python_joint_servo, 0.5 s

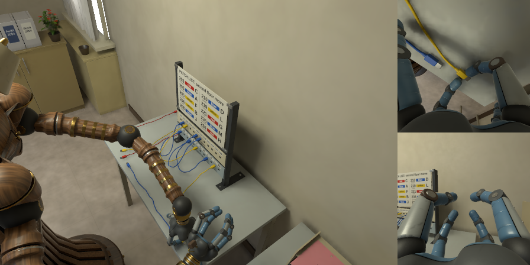R joints 90 76 -117 108 67 45 135, 715 -435 1129, 82 38 42, 57 -51 -64, 49, tips 0 -35 179, 35 0 179, 0 34 179, -35 0 179. L joints -15 77 -101 62 83 -74 -92, 603 -295 789, -1 0 -100, 99 15 0, 21, tips 0 20 163, 146 0 158, 0 -20 163, -146 0 157. Torso joints 322. Base. Camera 374 -921 2049, 33 68 -65, 91 -42 2
right.servo_j([1.573, 1.318, -2.036, 1.883, 1.170, 0.777, 2.351])
right.gripper.move(0.049)
right.move_thumb(0.000, -0.035, 0.179)
right.move_index(0.035, 0.000, 0.179)
right.move_middle(0.000, 0.034, 0.179)
right.move_ring(-0.035, 0.000, 0.179)
left.servo_j([-0.262, 1.344, -1.767, 1.090, 1.456, -1.297, -1.605])
left.gripper.move(0.021)
left.move_thumb(0.000, 0.020, 0.163)
left.move_index(0.146, 0.000, 0.158)
left.move_middle(0.000, -0.020, 0.163)
left.move_ring(-0.146, 0.000, 0.157)
torso.move(0.322)
base.move(0.000, 0.000, 0.000)

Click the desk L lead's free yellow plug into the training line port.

right.servo_j([1.572, 1.318, -2.036, 1.882, 1.169, 0.778, 2.352])
right.move_index(0.034, 0.000, 0.179)
right.move_middle(0.000, 0.034, 0.178)
left.servo_j([-0.263, 1.328, -1.768, 1.080, 1.443, -1.280, -1.609])
left.gripper.move(0.011)
left.move_thumb(0.000, 0.015, 0.163)
left.move_index(0.145, 0.000, 0.158)
left.move_middle(0.000, -0.015, 0.163)
left.move_ring(-0.146, 0.000, 0.158)
